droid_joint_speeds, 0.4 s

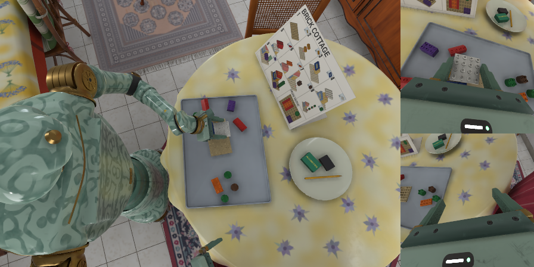R joints 5 59 -10 129 58 -62 -141, 464 -297 166, 72 26 -64, 34 -94 0, 110. L joints 21 27 -39 120 18 -90 -103, 497 174 104, 79 3 -61, 5 -100 2, 63. Torso joints 306. Base. Camera 384 -83 1039, 2 25 -97, 100 -6 1

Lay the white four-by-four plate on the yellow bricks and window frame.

[0.00, 0.00, 0.00, 0.00, 0.00, 0.00, 0.00, 0.00, -0.13, 0.08, 0.00, -0.03, -0.14, 0.11, 0.11, 0.52, 0.000, 0.000, 0.000, 0.000]
